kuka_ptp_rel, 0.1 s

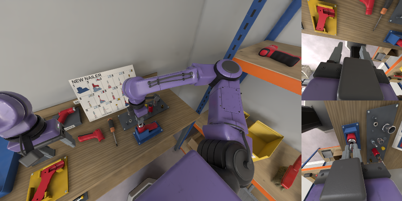R joints 121 54 71 127 -40 -102 14, 384 -161 183, 1 0 -100, 100 -4 1, 13. L joints 142 43 59 119 -26 -98 90, 399 142 252, 2 1 -100, -6 -100 -1, 56. Torso joints 705. Base. Head -34 46. Camera 117 -46 622, 57 -39 -72, -57 -82 0

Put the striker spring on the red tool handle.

R: PTP_REL {A1 -0.27, A2 0.02, A3 -0.11, A4 0.07, A5 -0.43, A6 0.25, A7 -0.07}
R: GRIP(9.5)
